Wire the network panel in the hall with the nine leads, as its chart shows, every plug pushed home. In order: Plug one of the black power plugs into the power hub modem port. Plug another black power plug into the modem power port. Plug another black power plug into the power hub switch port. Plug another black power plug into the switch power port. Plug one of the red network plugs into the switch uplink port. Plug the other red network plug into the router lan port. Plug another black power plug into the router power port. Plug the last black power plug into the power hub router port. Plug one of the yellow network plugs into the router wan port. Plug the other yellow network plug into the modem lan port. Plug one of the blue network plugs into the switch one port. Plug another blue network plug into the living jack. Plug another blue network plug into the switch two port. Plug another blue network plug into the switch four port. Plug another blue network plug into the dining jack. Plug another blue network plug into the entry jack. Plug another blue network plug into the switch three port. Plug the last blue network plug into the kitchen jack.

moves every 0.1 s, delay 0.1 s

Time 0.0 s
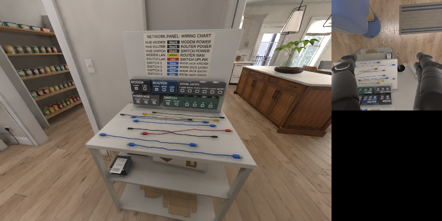C529 R407480298500600500404500527152t500408677i515590678m485590678e516431257 E516528

R500499498
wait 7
R500499499
Rt500501500i500499500m500499500
Rt500509500i500491500m500491500
R500500498t500512500i500488500m500488500
Rt500511499i500489499m500489499
Rt500508499i500490499m500490499
Rt500507500i500489500m500489500
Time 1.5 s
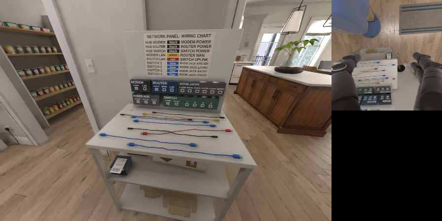C529 R407480297500600500404500527133t500421677i515577678m485577678e516431257 E516528

Rt500506500i500488500m500488500
Rt500506500i500488500m500488500
Rt500507500i500488500m500488500
Rt500508500i500488500m500488500
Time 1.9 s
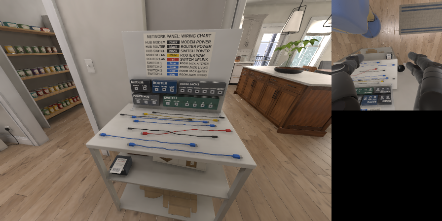C529 R407480298500600500404500527110t500429677i515562678m485562678e516431257 E516528

Rt500508500i500488500m500488500
Rt500509500i500488498m500488498
Rt500509500i500488492m500488492
Rt500510500i500488487m500488487
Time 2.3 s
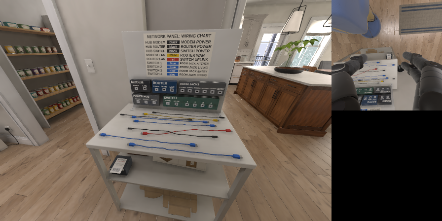C529 R407480297500600500404500527085t500439677i515547677m485547677e516431257 E516528

Rt500510500i500488485m500488485
Rt500510497i500489490m500489490
Rt500512490i500490495m500490495
Rt500512485i500491498m500491498
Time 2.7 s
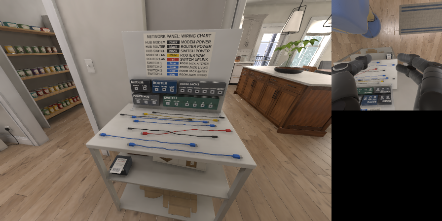C529 R407480297500600500404500527057t500452675i515532661m485532661e516431257 E516528

Rt500512485
Rt500510491i500495500m500495500
Rt500508496i500496500m500496500
Rt500506499
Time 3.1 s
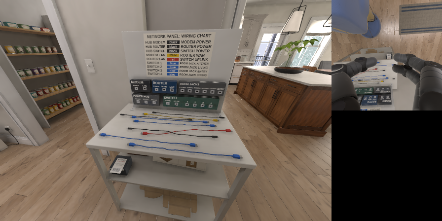C529 R407480297500600500404500527035t500466659i515524660m485524660e516431257 E516528

Rt500505500
Rt500506500
Rt500504499i500499499m500499499
Rt500503500i500500501m500500501
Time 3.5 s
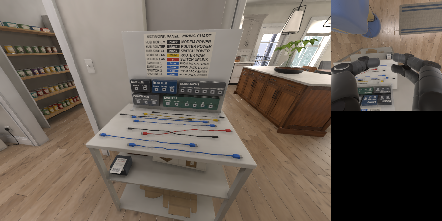C529 R407480297500600500404500527024t500475658i515522660m485522660e516431257 E516528

Rt500501499i500498499m500498499
Rt500504498i500496498m500496498
Rt500501501i500501500m500501500
Ri500502501m500502501
hold
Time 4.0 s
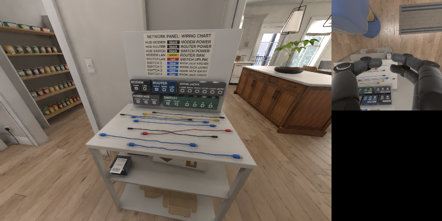C529 R407480297500600500404500527020t500478658i515520659m485520659e516431257 E516528

hold
B500503501
B500512503
B500524507
